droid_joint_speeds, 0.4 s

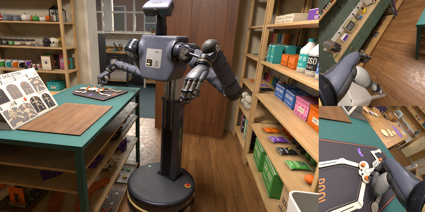R joints -47 11 85 106 71 -73 -34, 41 -636 920, 1 -1 -100, 84 -54 2, 0, tips 21 44 80, 18 46 124, 6 44 74, -10 40 66, -22 38 60. L joints 1 57 37 122 66 -100 10, 409 462 1124, 0 0 -100, -100 0 0, 96, tips 15 12 123, 21 -106 124, 4 -106 125, -13 -107 122, -28 -104 102. Torso joints 766. Base. Camera 1185 926 1382, -74 -60 -32, -64 77 3

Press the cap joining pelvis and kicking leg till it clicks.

[-0.02, 0.02, 0.02, 0.02, 0.02, -0.02, 0.03, 1.00, 0.000, 0.000, 0.000, -0.001, 0.004, 0.002, 0.000, 0.000, 0.000, 0.000, 0.000, 0.000, 0.000, 0.000, 0.000, 0.00, 0.00, 0.00, 0.00, 0.00, 0.00, -0.01, 0.00, 0.000, 0.000, 0.000, 0.000, 0.000, 0.000, 0.000, 0.000, 0.000, 0.000, 0.000, 0.000, 0.000, 0.000, 0.000, 0.000, 0.000, 0.000, 0.000]
